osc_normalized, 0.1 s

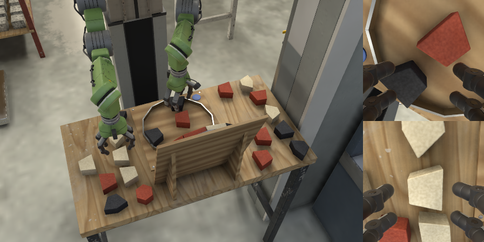R 557 -249 84, 0 0 -100, 6 100 0, 63, tips 18 -39 146, 18 39 146, -18 39 146, -18 -40 146. L 425 29 86, -1 0 -100, 60 -80 0, 63, tips 18 40 147, 18 -39 146, -18 -39 146, -18 40 146. Base. Camera 1368 -289 1161, -60 21 -77, 33 94 0

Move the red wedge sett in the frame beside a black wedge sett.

[0.000, 0.000, 0.000, 0.000, 0.000, 0.000, 0.00, 0.000, 0.000, 0.000, 0.000, 0.000, 0.000, 0.000, 0.000, 0.000, 0.000, 0.000, 0.000, 0.066, -0.006, 0.004, -0.001, -0.002, -0.289, -0.01, 0.000, 0.000, 0.000, 0.000, 0.000, 0.000, 0.000, 0.000, 0.000, 0.000, 0.000, 0.000, 0.000, 0.000, 0.000]
